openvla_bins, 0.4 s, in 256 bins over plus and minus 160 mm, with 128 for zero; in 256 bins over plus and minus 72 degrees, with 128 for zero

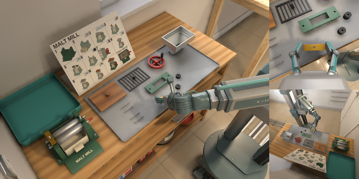R 150 38 1125, -21 -10 97, 95 -24 19, 70. Base. Camera 970, -1 -61 -79

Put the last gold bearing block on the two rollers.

94 125 100 102 127 177 159 128 128 128
